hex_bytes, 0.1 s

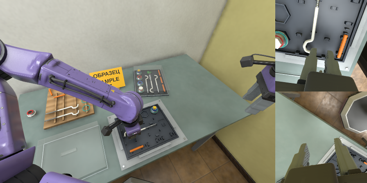R 377 323 237, 0 100 0, -41 0 -91, 50. L -27 505 211, 1 100 0, 37 0 -93, 19. Base. Camera 1433, 0 74 67, 100 0 0

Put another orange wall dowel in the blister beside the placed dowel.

80080080080080080078476C6D6805800800800C54800800800
